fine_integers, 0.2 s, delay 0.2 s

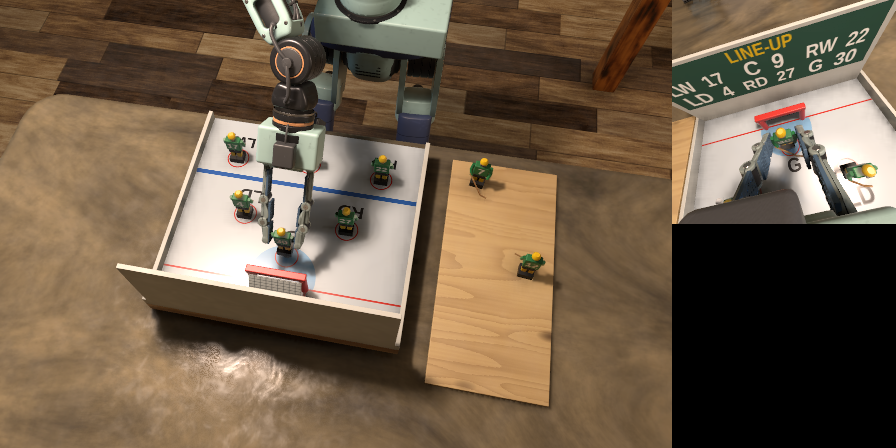R 580 -44 114, 64 0 -77, 0 -100 0, 40. Camera 970 152 992, -43 -12 -90, -21 98 -3
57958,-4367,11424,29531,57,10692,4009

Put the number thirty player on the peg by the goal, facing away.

57988,-4360,11282,29590,196,10566,146
